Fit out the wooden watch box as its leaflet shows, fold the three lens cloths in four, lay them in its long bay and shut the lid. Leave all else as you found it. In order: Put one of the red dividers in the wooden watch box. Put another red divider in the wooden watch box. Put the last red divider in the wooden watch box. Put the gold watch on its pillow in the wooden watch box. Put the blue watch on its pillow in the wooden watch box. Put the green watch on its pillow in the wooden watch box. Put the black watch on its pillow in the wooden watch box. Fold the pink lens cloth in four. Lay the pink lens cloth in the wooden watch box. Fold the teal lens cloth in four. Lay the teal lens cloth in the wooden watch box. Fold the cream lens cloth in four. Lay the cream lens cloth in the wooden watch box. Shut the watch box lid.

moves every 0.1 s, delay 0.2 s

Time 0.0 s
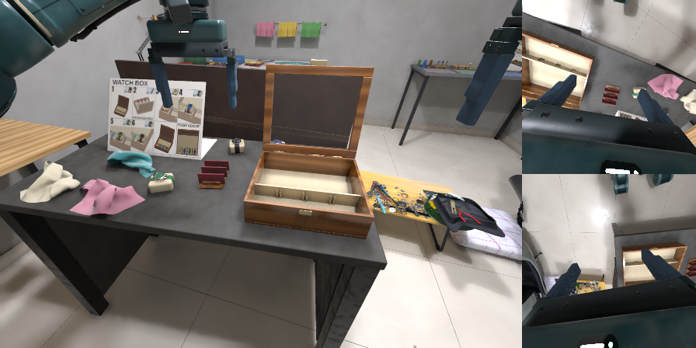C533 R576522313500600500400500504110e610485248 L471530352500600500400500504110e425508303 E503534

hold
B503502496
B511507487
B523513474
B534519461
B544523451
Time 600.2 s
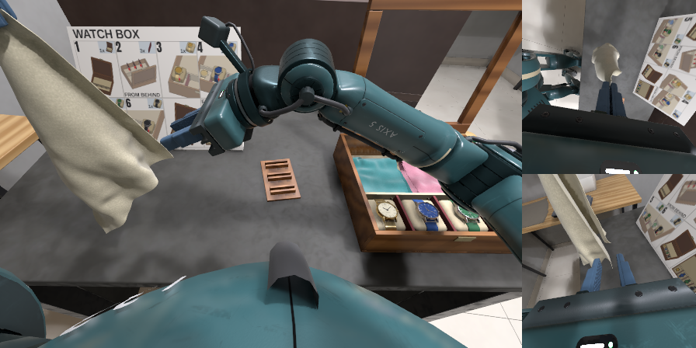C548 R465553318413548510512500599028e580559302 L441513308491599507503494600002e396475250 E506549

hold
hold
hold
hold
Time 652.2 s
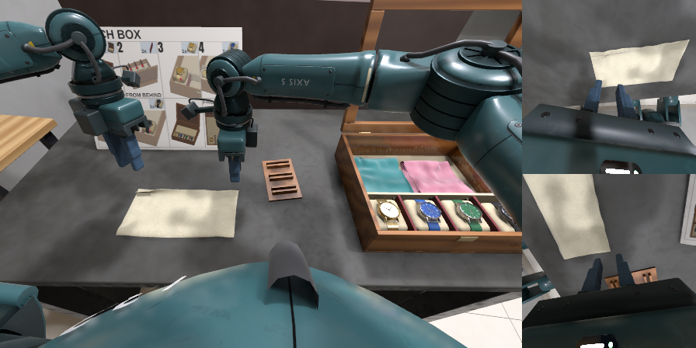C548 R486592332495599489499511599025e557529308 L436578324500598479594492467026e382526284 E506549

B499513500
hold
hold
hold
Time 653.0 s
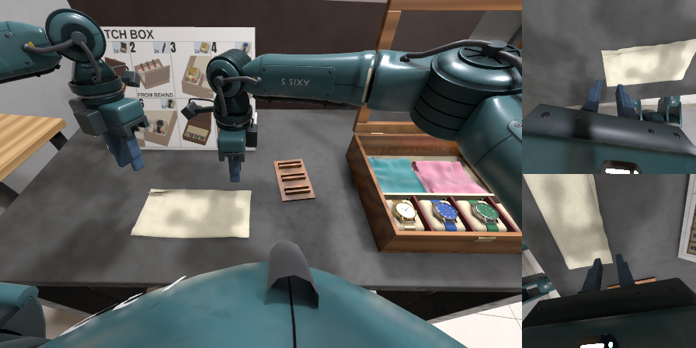C548 R486592332495599489499511599025e557529308 L436578324501598479594492467026e381526284 E506549

R499499491504510502500 L500502501
R499499489505513503504 L501502502499498499504
R499499488505514503500 L501502501499498499500
R499500488505514503503 L501502501499498499500
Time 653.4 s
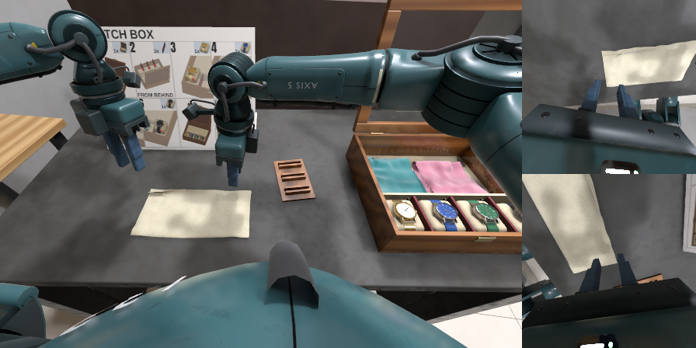C548 R486592329491599494510507599034e560528308 L436579324501597478594492468034e381526285 E506549

R498500487505514503500 L500503502
R499499487504514504503 L500503502499499499506
R499499488504514504500 L500502501498498499500
R499499489505514503503 L501502501498498499503
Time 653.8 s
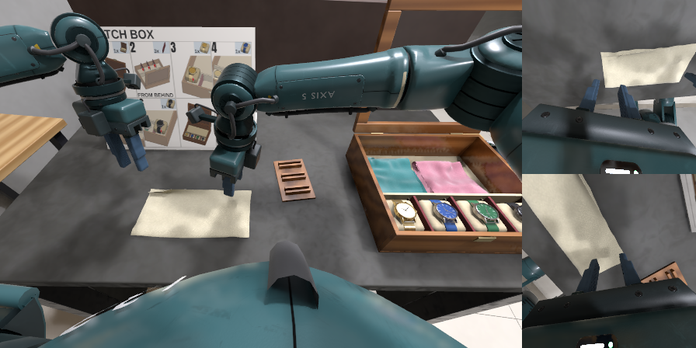C548 R485592323486599504531501595040e565526307 L436580325503597477595490470039e382526285 E506549

R498499488505514503500 L501503502499498500500
R498499489504514503503 L501503502499498500503
R497499490504514503500 L502503502499498500500
R496500490504514503503 L503503501499498500503
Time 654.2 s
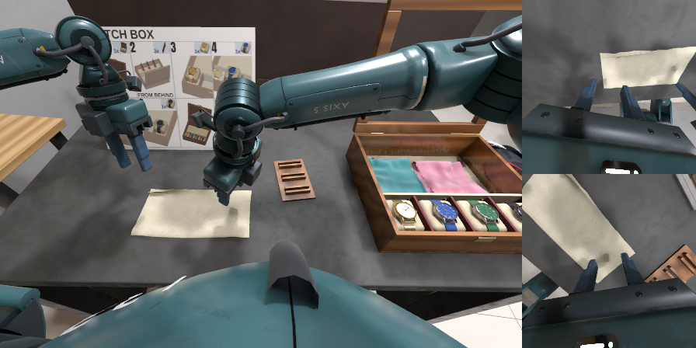C548 R485591318483597515553497585046e567522307 L436581326505596474596488474046e382527286 E506549

R494500491503515503500 L504504501499498500500
R493500492502515502503 L505504501499497501500
R493500492502515502500e486492499 L506504501499497501500
R493501491502515502500e485493499 L506504501499497501505
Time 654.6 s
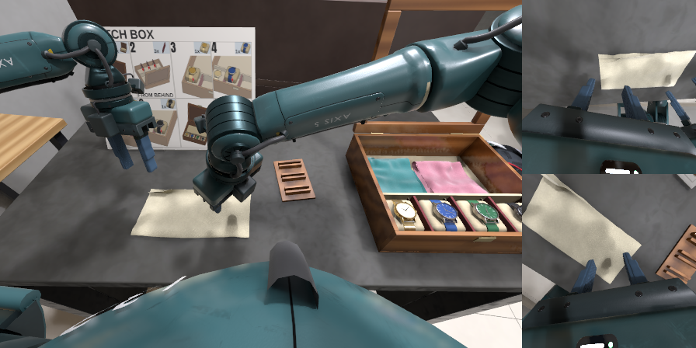C548 R483591314483596522568495573052e565520307 L438582326505596473597488477049e383527287 E506549

R493501491502515502500 L506504502499497501500
R493500492502515503505 L506504502499497501503
R492500492502515503500 L506504501499497501500
R492500492502514502503 L505504501498497500503
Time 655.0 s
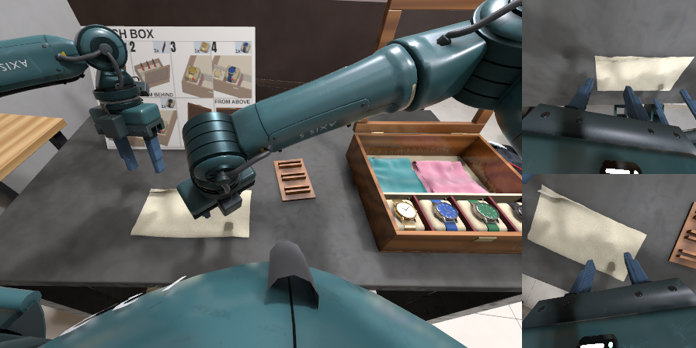C548 R480591311486595528583496556056e559518306 L440584327505596472598490481057e385527289 E506549

R492500492502515502500 L506505501498497500500
R492501492502515502505 L508505501499497501505
R490502492501515502500 L513506500500496502500
R488502493501514502506 L517508500500495503506
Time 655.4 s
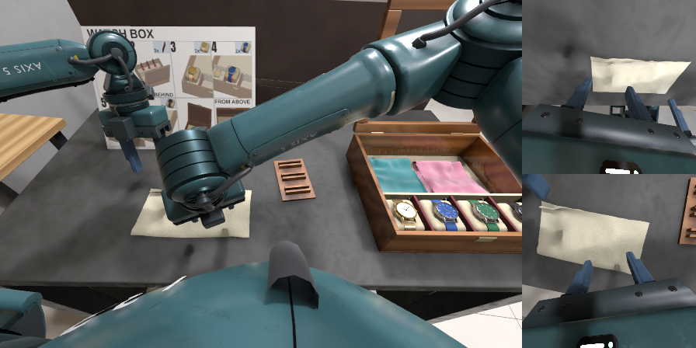C548 R477591307490594534593497536064e552518306 L443586328505595469599490486064e387528292 E506549

R485502494500514501500 L522510499500495504500
R483503494500514501506 L526512499500494504506
R483505495500513501500 L526513498501495504500
R484506497499511501500 L524513498501495504500e517499514
